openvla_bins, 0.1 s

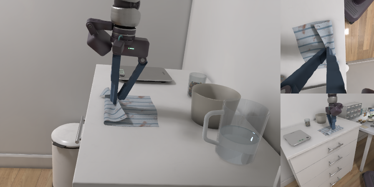R -69 15 850, -13 92 36, -99 -9 -13, 1. Camera 1201, 9 -93 -36

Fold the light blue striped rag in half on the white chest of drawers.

137 129 129 127 130 124 0
